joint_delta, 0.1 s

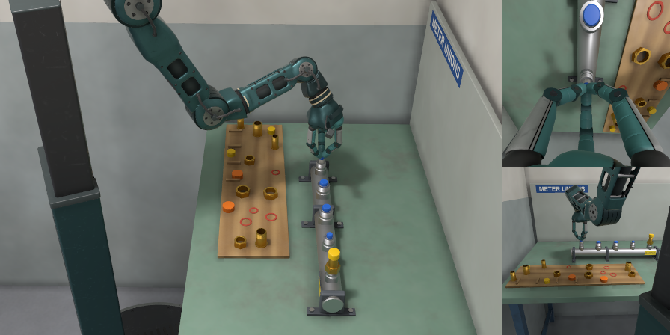R joints -3 21 87 -31 -81 -130, 538 -30 953, 0 0 -100, -66 76 0, 0, tips 0 -8 153, 7 4 153, -6 4 152. Torso joints 811. Base. Camera -158 -1288 1960, 29 75 -60, 93 -36 0

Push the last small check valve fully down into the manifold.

R501499472498522513501t500505497i494496497m506497497 B500500500
